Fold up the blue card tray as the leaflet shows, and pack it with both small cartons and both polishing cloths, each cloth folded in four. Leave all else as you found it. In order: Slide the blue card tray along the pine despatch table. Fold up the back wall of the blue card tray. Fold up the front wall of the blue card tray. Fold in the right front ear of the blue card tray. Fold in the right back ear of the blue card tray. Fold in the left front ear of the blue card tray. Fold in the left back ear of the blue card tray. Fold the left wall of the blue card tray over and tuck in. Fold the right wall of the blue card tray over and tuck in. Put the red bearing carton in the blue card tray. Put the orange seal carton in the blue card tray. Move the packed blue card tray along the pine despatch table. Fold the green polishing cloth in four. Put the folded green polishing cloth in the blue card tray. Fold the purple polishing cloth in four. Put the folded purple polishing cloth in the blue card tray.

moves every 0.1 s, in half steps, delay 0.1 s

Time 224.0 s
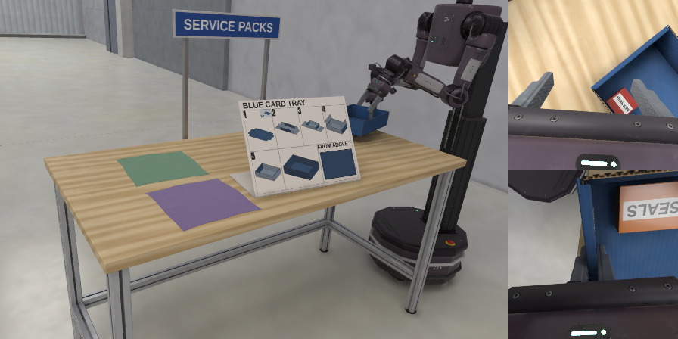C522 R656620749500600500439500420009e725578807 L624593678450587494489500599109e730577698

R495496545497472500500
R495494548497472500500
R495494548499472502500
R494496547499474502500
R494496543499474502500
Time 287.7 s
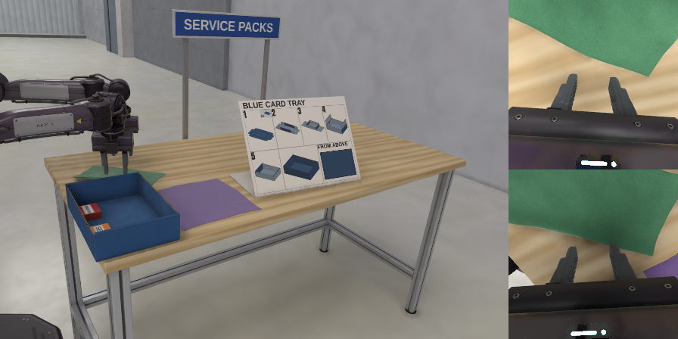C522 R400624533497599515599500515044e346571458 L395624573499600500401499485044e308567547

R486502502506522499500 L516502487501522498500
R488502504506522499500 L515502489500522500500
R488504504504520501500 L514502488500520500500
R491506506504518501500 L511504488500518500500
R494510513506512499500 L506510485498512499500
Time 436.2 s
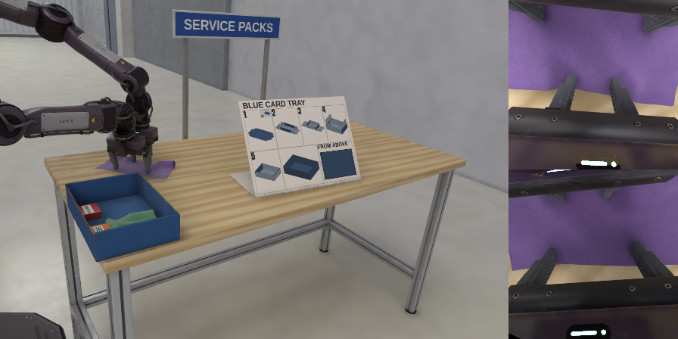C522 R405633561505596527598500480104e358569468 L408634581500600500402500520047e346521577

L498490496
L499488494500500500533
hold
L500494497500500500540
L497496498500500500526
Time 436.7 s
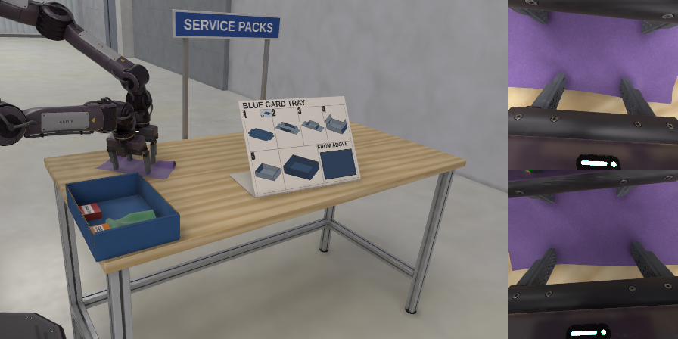C522 R405633561505596527598500480104e358569468 L408632580500600500402500520090e346520578

L498498499
hold
hold
L497498500
L498500503
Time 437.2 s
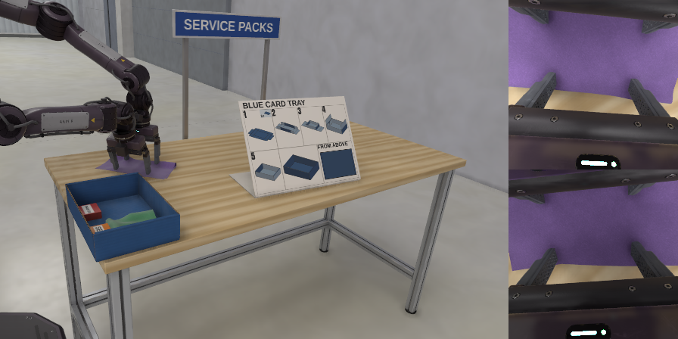C522 R405633561505596527598500480104e358569468 L408632581500600500402500520101e346520577

L498502503
L498504503
L498504503
L499504502
L497506500
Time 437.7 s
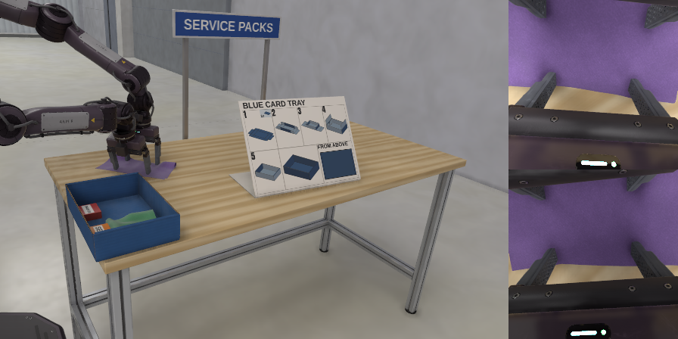C522 R405633561505596527598500480104e358569468 L409633582500600500402500520101e346521576

L496506499
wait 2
R498502499500500500490 L496502499500500500493
R498502499500500500490
R498502499500500500490
hold
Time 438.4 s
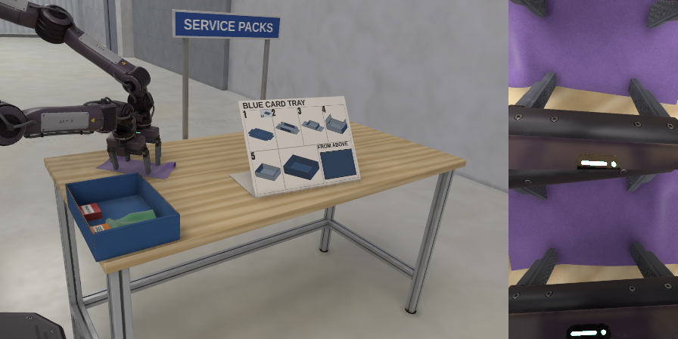C522 R405633561505596527598500480104e358569468 L409634582500600500402500520101e346522575

R498502499500500500503
hold
R498502499498500499495 L497502498501500498494
R498502499498500499490
R500502497500500500490 L497502498500500500500
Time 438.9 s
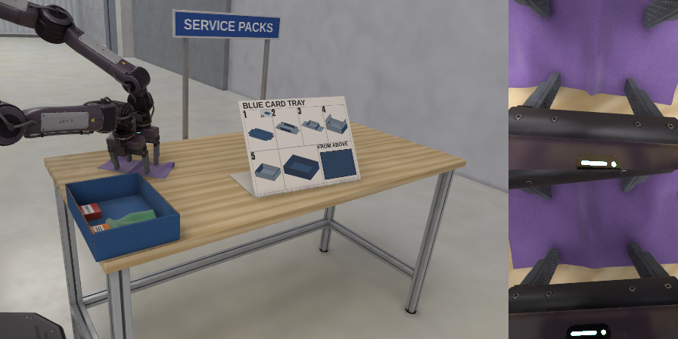C522 R405633562506596527598500480097e358569468 L409634582500600500402500520089e346522575

R498502499500500500490
hold
R500502497500500500503
R500502497500500500497 L496502499500500500494
hold
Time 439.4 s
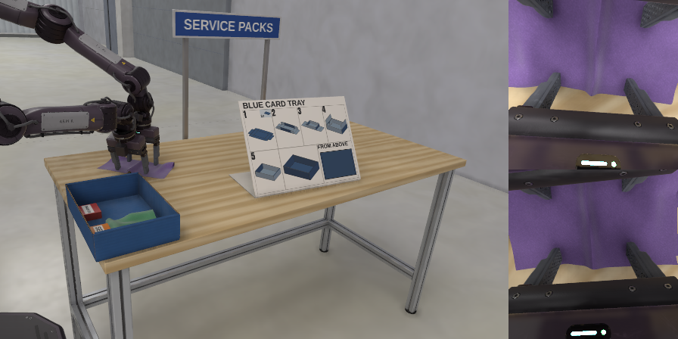C522 R405633561505596527598500480090e358569469 L409634582500600500402500520089e346522575

hold
R498502499500500500491
R498502499500500500490 L495502497500500500493
R498502499500500500496
R500502497500500500504 L497502498500500500503
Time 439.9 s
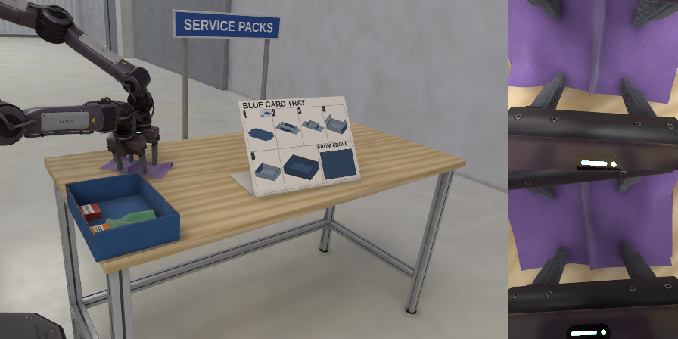C522 R405633562505596527598500480075e358569469 L409634582500600500402500520076e346522575

hold
hold
hold
hold
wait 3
R498502499500500500490 L494502498500500500490
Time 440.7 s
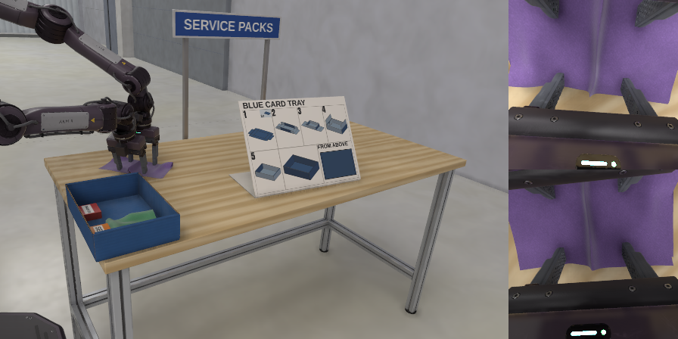C522 R405633562506596527598500480078e358569468 L409634582500600500402500520079e346522575

R498502499500500500490 L494502498500500500490
R497502498500500500490 L497502498500500500490
hold
R500502497498500499504 L494502498500500500496
L494502498500500500504
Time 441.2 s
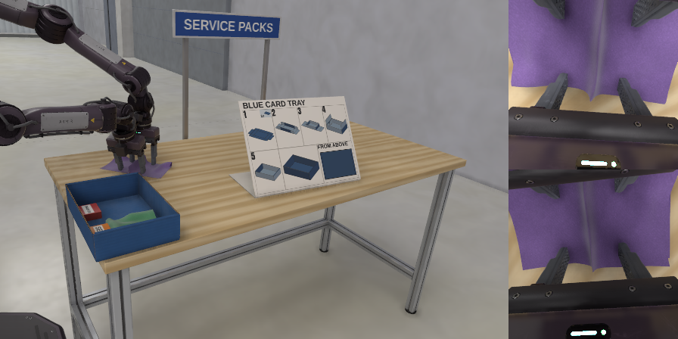C522 R405633562506596527598500480069e358569468 L409634582500600500402500519071e346522575

hold
hold
hold
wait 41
R498502499500500500490 L497502498501500498490
R498502499500500500490 L497502498501500498490
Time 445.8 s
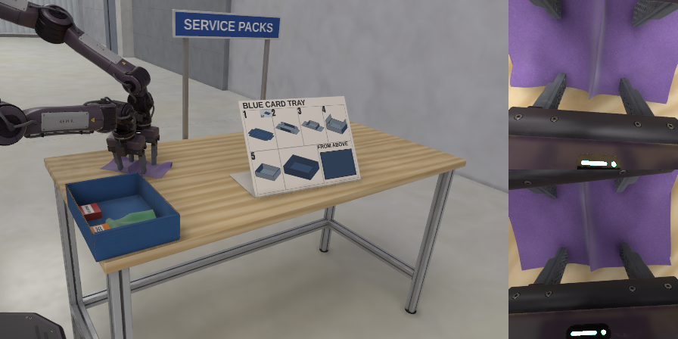C522 R405633561506596527598500480073e358569468 L409634582500600500402500519073e346522575

R498502499500498500490 L496502499500500500490
R498502499500498500495
R500502497500500500504 L497502498500500500503
hold
hold
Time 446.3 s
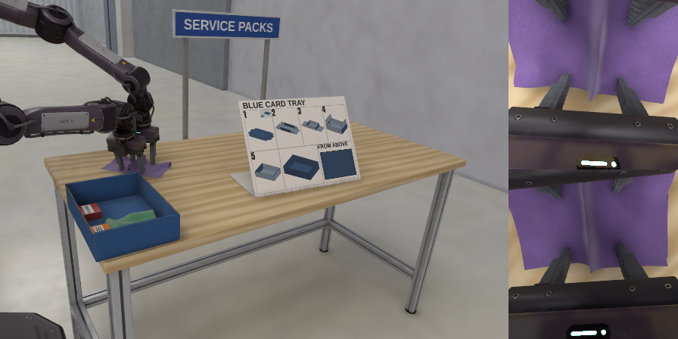C522 R405633562505596527598500481066e358569469 L409634582500600500402500519063e346522575

hold
R498502499500500500490 L494502498500500500492
R498502499500500500490
R500502497500500500490 L497502498500500500491
hold
R498502499500500500504
L494502498500502500503
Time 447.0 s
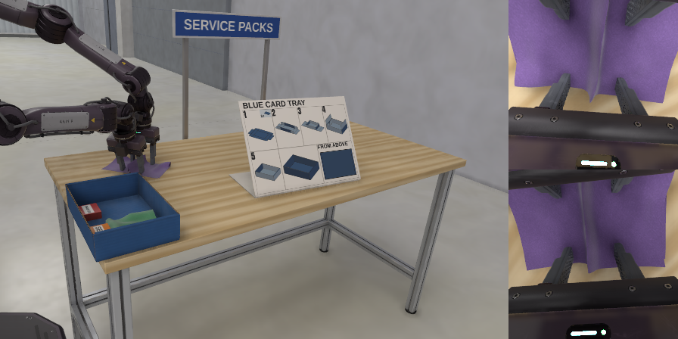C522 R405633561505596527598500481057e358569468 L409634582500600500402500519058e346522575

hold
hold
R497502498500500500490 L497502498500500500496
R498502496500500500490
R500502497500500500490 L494502498500500500490
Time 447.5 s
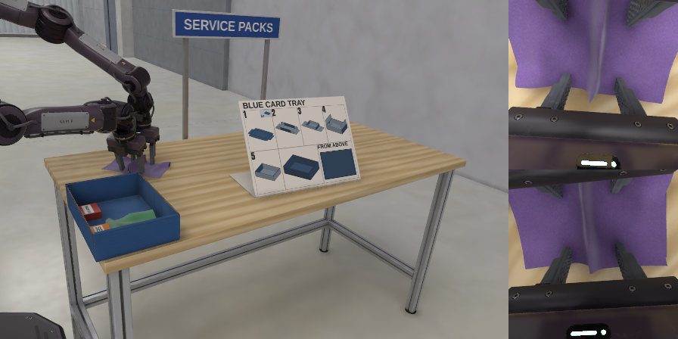C522 R405633561505596527598500481061e358569468 L409634582500600500402500520061e346522575

L494502498500500500490
R498502499498500499504 L496502499500500500490
L497502498500500500504
R498502499500500500500
hold
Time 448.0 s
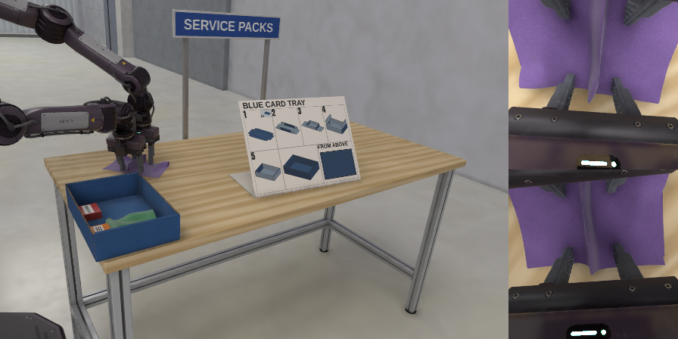C522 R405633561506596527598499480055e358569468 L409634582500600500402500520054e346522575

hold
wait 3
R498498496 L494500498
R498496496 L496496499
R496494495497500500500 L497492498
R496492492494500501490 L497490498501500498490
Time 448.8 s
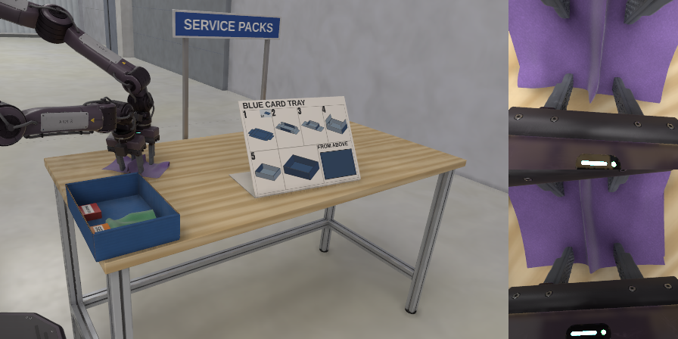C522 R405633561506596527598500480055e358569468 L409634582500600500402500520055e346522575

R496494492494500501492 L498492499501500498490
R496496492497500500482 L498494499500500500490
R496498492
hold
L497498498500500500492
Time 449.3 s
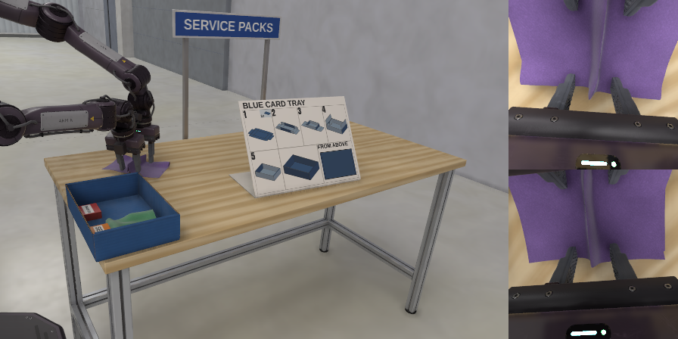C522 R404632559505597524598500480041e357569468 L409633582500600500402500520045e346521576

R498500499497500500490 L497498498500500500482
hold
R498498499
hold
R500498497501500498490 L496498499500500500490
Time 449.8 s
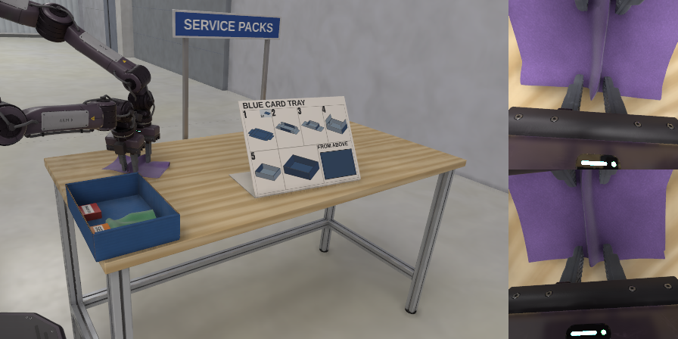C522 R404632559505597522598500480027e358569468 L409633582500600500402500520027e346521576

hold
R498498499
hold
R498498499500500500491 L497498498500500500492
hold
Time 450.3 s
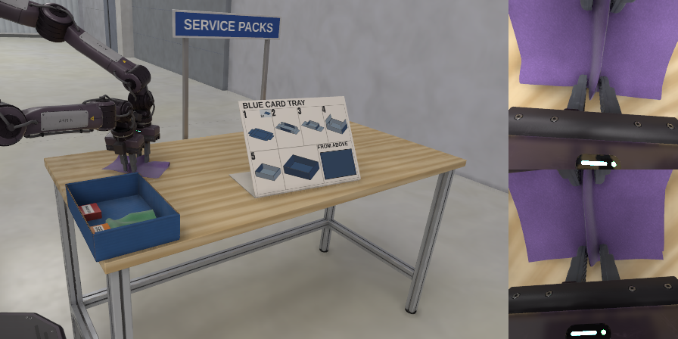C522 R404632559505597523598499480010e358569468 L409633582500600500402500520010e346521576

R498498499500500500503
hold
R498500499502500501495 L497496498502500501495
hold
R500498497500500500500
hold
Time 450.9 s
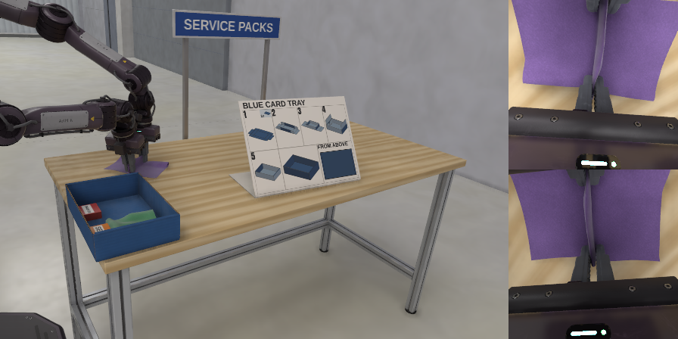C522 R404632559505597523598500480008e357569468 L409632582499600501402499520003e347521575

R498498499
hold
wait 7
L496498499
L494498498
hold
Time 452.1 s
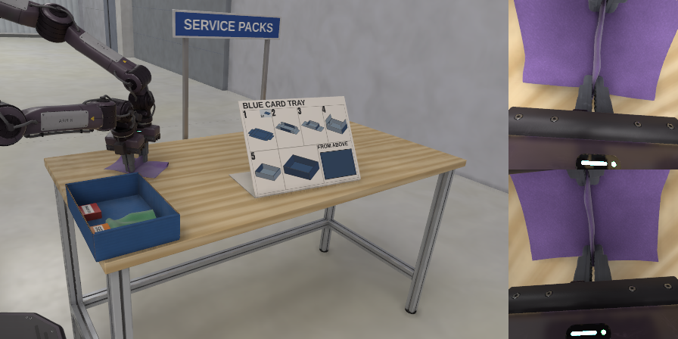C522 R404632559505597523598500480003e357569468 L409633582499600501402499520003e347521575

L496496499
hold
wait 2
R500492497e504492505 L497492498e500498497
R498478499e504478505 L497478498e500484497
R498462499e504464505 L497460498e501468498
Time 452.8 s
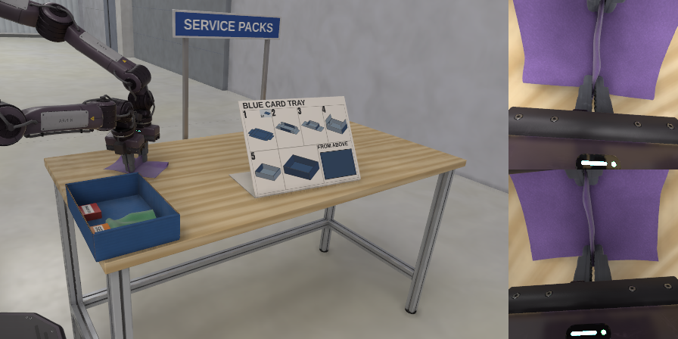C522 R404632559505597523598500480003e357569468 L409632582500600501402500520003e346520576

R497450498e501458506 L497448498e500458500
R498454496e501458506 L496452499e501462498
R500460497e504458505 L495460497500500500500e502466494
R498462499e505458506 L497462498e503468492
R498460499e505458506 L498460499e503468492
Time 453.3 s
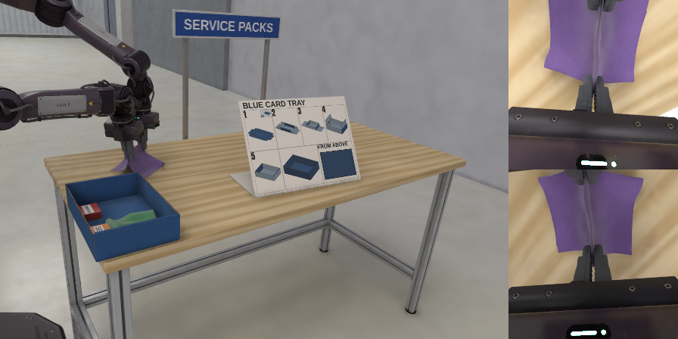C522 R404620559505597523598500480003e357559468 L409620582500600501402500520003e346509578

R500466497e505458506 L497466498e504472488
R500480497e507464505 L495480497e504484483
hold
hold
hold
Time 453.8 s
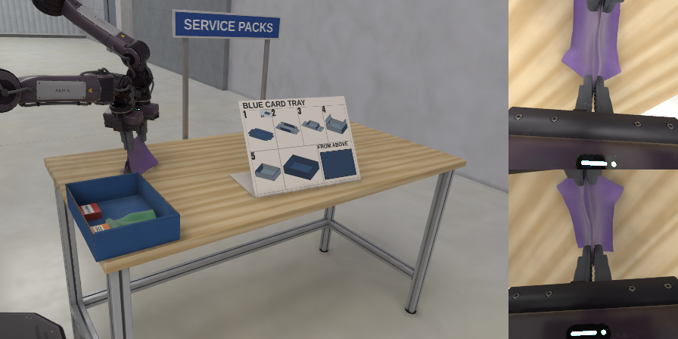C522 R404614559505597523598500480003e358550468 L409614582500600500402500520003e346502576

hold
hold
R497496498 L497494498500498500500
R500484497500496497500 L497482498500494497500
R503470495501492496500 L496470495498492496500
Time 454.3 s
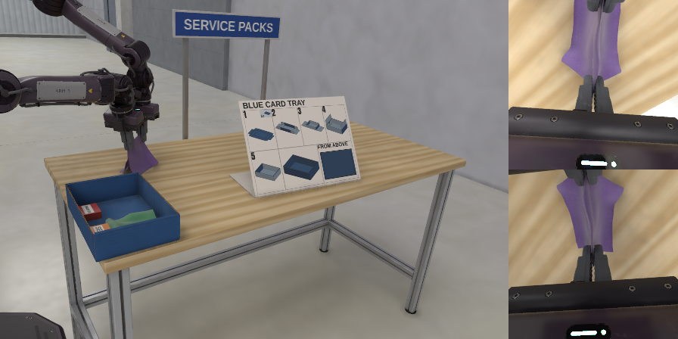C522 R404613559505597523598500480003e357551468 L409614582500600500402500519003e346502576

R505462493501490496500 L496462495498492496500
R506462492500490497500 L497460493498492496500
R510466490499488494500 L497464493499488494500
R514472490500482493500 L497470490499482494500
R518478488500478493500 L498476489499478494500
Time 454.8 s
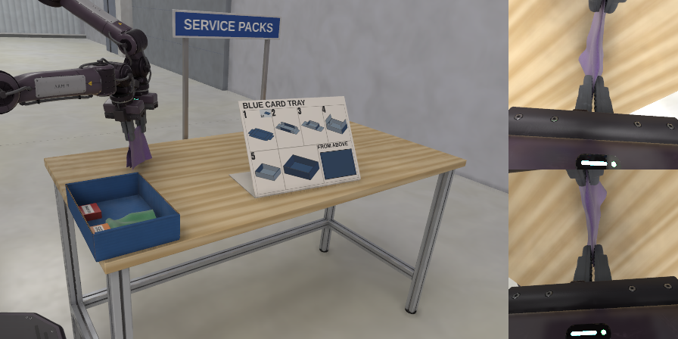C522 R406604558507597524599496490003e357551467 L409605581504600499401504510003e342496586

R519482487500476493500 L499482487500476493500
R519482487500474493500 L498484486501474491500
R519482487500474493500 L496482485501474491500
R519484487501474491500 L499484484501474491500
R520488489501474491500 L499486484500474493500
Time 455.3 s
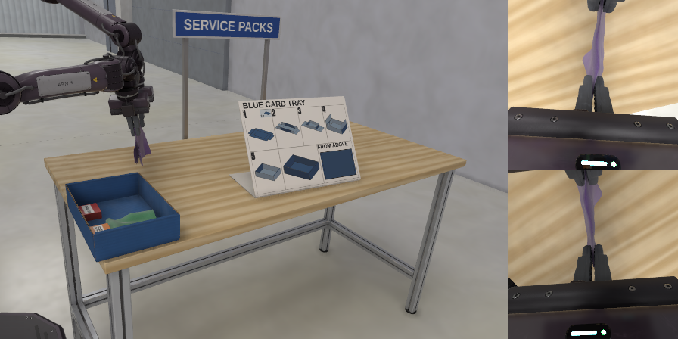C522 R412599555508596526598488516003e359551466 L409599578512599502402513484003e336494593

R520492489503474492500 L498492482502474494500
R521494488503474492500 L500494483503474492500
R521494488502476494500 L500496483503476492500e502504497
R520494489502478494500 L500496483502476494500e509504491
R516496492503478495500 L500496483503478495500
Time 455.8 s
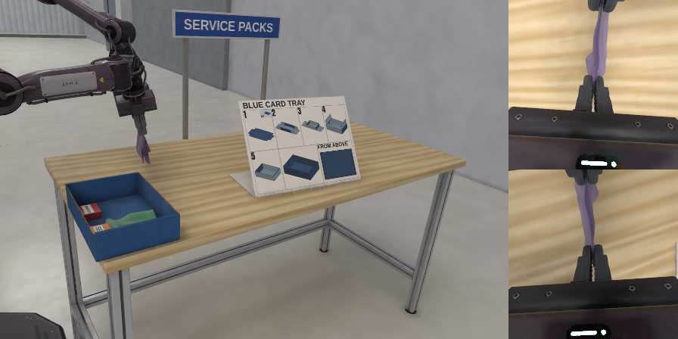C522 R418597552508595529591481537003e361551466 L409597574518598507409519463003e335495593

R513498492503480495500 L499496484503480495500
R512496494503482495500 L500496486503482495500
R512496494503484495500 L499496487502486497500
R506496495 L499496492500492497500
L498498496
